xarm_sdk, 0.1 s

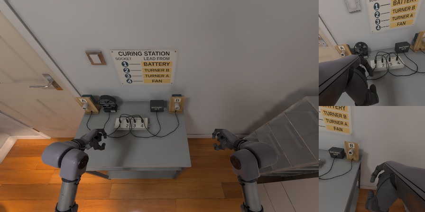R 456 -277 979, 3 41 -91, 96 -27 -9, 11, tips 15 28 108, 23 65 110, 5 43 74, -11 40 66, -27 37 60. L 455 278 979, 3 -41 -91, -96 -27 9, 11, tips 16 -28 108, 23 -65 110, 5 -43 74, -11 -40 66, -27 -38 59. Base. Head 0 54. Camera 233 0 1603, 58 0 -81, 0 -100 0
right.set_servo_cartesian([455.5, -277.2, 978.6, -174.3, -23.5, 72.1])
right.set_gripper_position(99)
right.move_thumb(15.4, 27.9, 108.1)
right.move_index(22.5, 64.7, 109.5)
right.move_middle(5.0, 43.4, 74.0)
right.move_ring(-11.3, 40.0, 66.2)
right.move_little(-27.0, 37.4, 59.7)
left.set_servo_cartesian([455.2, 277.6, 978.6, 174.3, -23.4, -72.2])
left.set_gripper_position(98)
left.move_thumb(15.7, -28.1, 108.0)
left.move_index(22.5, -64.9, 109.6)
left.move_middle(5.0, -43.4, 74.3)
left.move_ring(-11.3, -39.9, 66.1)
left.move_little(-27.1, -38.0, 59.1)
base.move(0.0, 0.0, 0.0)
head.move(0.1, 54.4)

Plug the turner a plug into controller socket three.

finish()
